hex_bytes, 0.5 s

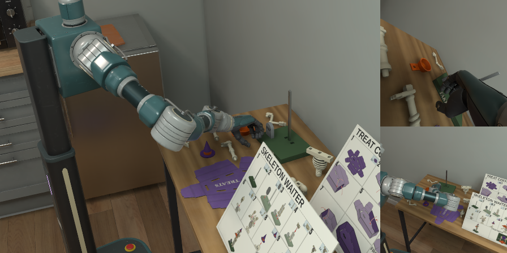R 128 1046 1622, 43 90 2, 61 -31 73, 26, tips 15 26 124, 21 67 125, 4 68 126, -12 69 122, -27 71 109. Base. Camera 1903, -4 51 86, 100 8 0

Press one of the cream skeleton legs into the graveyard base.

8787F87F7992999BEEB5380080080080080080080080D802800800800800800800800800800
